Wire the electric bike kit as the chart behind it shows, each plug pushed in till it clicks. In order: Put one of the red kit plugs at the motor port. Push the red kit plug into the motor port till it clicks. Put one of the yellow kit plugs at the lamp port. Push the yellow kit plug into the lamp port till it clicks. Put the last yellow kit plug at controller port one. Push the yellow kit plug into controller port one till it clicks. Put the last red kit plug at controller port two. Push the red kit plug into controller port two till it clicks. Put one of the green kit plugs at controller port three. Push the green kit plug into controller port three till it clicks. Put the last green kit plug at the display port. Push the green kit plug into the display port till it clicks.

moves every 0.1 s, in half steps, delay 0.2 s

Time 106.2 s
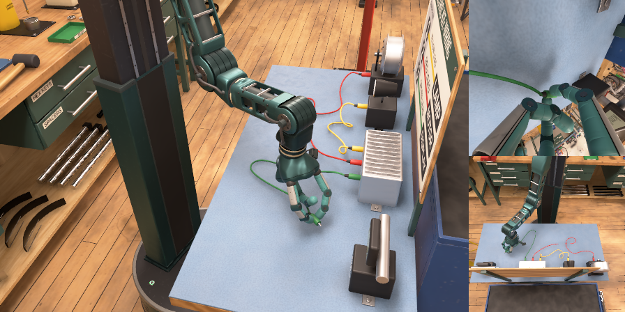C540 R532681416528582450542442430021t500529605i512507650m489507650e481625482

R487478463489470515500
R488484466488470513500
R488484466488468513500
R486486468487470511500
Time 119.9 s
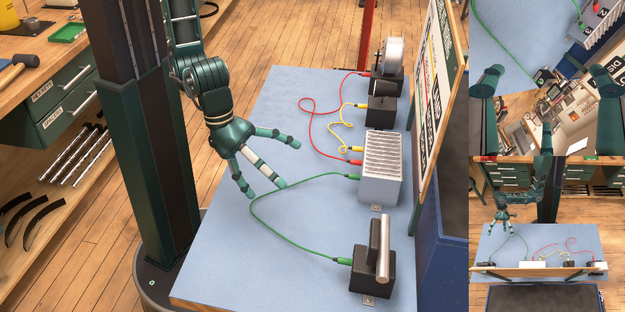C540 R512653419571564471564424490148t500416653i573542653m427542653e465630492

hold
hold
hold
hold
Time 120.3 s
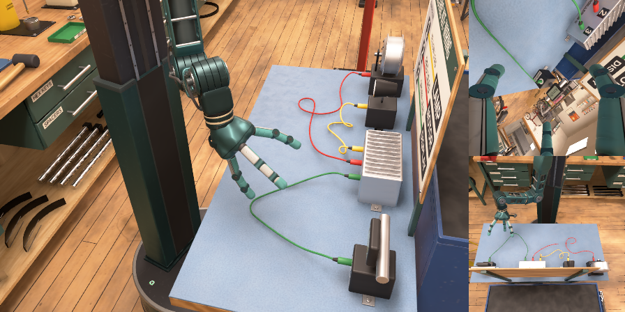C540 R512653419571564471564424490148t500416653i573542653m427542653e465630492

done
